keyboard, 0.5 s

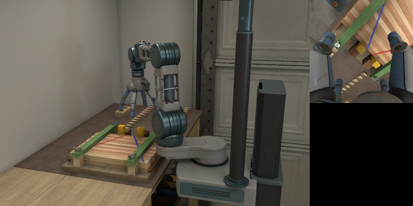R -83 471 1561, 1 100 0, -96 0 28, 160, tips 0 -94 157, 94 0 157, 0 93 157, -93 0 158. Base. Camera 679, 0 27 96, 100 1 0

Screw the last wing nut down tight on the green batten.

> a2 r1
